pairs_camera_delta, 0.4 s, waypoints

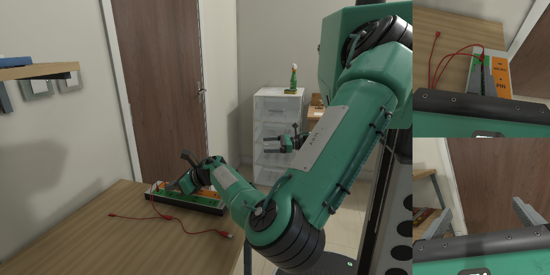R 302 36 1252, -97 6 22, 17 -46 87, 110. L -130 173 864, -79 34 51, 40 -34 85, 3. Base. Camera 517, -6 -93 -35

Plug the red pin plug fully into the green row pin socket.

R: position x=+0 y=+0 z=+0 rotation rx=+0.0 ry=+0.0 rz=+0.1 | L: position x=+2 y=+2 z=+0 grip=-3 | base forward=+0 left=+0 turn_left=+0.0
